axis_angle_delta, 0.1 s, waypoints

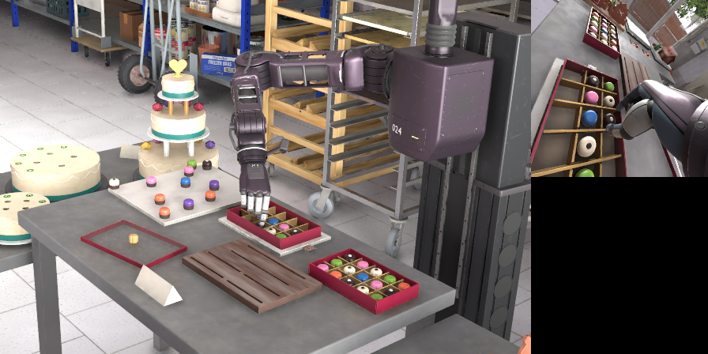R 453 -71 41, 0 0 -100, 38 92 0, 17, tips 13 19 105, 12 60 106, 6 36 62, -8 34 55, -18 33 50. Base. Camera 1372 1408 828, -49 -79 -37, -85 52 3

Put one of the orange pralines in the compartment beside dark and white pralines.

position: 0.0 0.0 1.2; rotation: -0.05 0.15 -0.99 0.8; gripper: 1.9; thumb: 0.0 -0.2 0.0; index: 0.0 0.1 0.0; middle: 0.0 0.0 -0.1; ring: 0.0 0.0 0.0; little: 0.0 0.0 -0.1
base: 0.0 0.0 0.0
